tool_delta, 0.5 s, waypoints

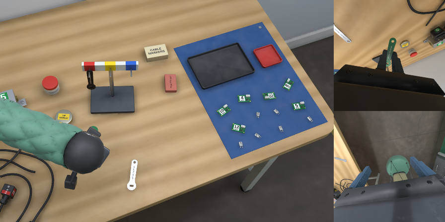R 195 820 43, 0 100 0, 46 0 -89, 110. L -130 998 440, -10 86 50, -84 -34 42, 14. Camera 1113, 7 88 47, 100 -8 0

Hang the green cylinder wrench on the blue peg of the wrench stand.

R500500500500500500500 L480523500480490573486
